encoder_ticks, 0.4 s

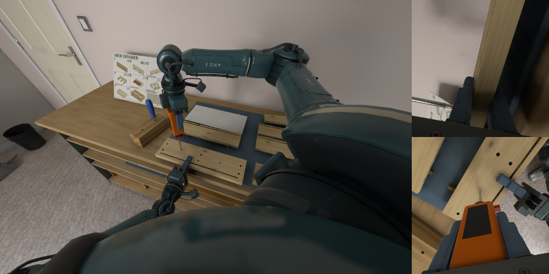R joints 94 52 -90 104 -85 90 156, 459 -226 217, 1 6 -100, -97 25 0, 42. L joints 46 3 -106 75 -81 -35 45, 402 -221 44, 49 -87 0, 0 0 -100, 18. Torso joints 470. Base. Head -40 46. Camera 90 -52 549, 53 -45 -72, -64 -77 0
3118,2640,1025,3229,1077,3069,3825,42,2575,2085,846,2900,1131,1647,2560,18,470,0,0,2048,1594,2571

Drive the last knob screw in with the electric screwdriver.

3109,2639,1020,3228,1069,3064,3824,32,2574,2084,847,2899,1134,1649,2562,1,470,0,0,2048,1595,2571
